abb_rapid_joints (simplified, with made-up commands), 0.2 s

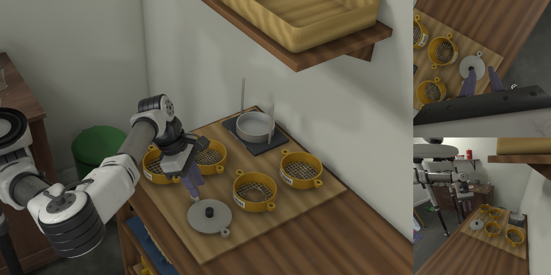R joints 65 109 -81 134 -95 86 95, 656 -9 181, 37 -17 -91, -41 -91 1, 28. Torso joints 653. Camera 554 -934 1138, 10 75 -65, 99 -13 0
MoveAbsJ [65.2,108.6,-81.0,134.0,-94.7,85.8,95.3], v10, fine, tool0;
g_MoveTo 28.3;
Set_torso [653.2];

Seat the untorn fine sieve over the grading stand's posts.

MoveAbsJ [53.9,109.1,-88.5,136.0,-107.5,84.9,105.2], v400, fine, tool0;
